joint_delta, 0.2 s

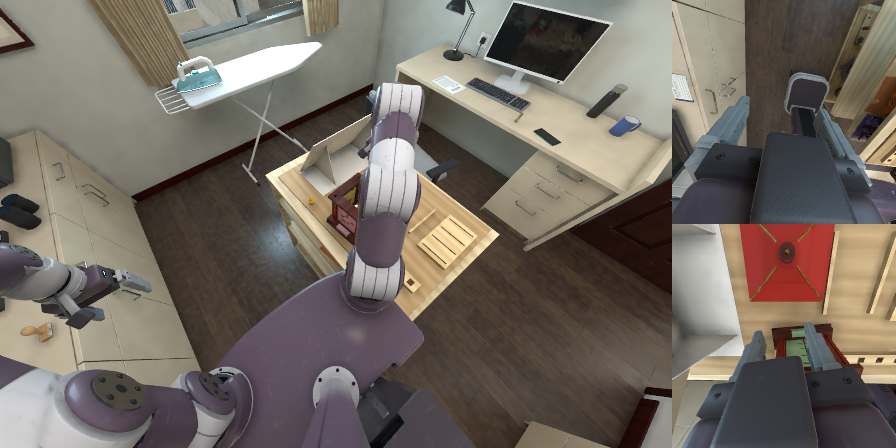R joints 47 39 20 74 -6 41 36, 394 -562 209, 2 -12 -99, -98 -21 0, 56. L joints 17 11 17 109 0 44 -17, 392 290 302, 0 0 -100, 0 -100 0, 94. Torso joints 842. Base. Head -38 60. Camera -5 -42 851, 39 -31 -87, -61 -79 0

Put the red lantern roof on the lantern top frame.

R531574479424485493464500 L499501500499499500501500 B500500500 E501500
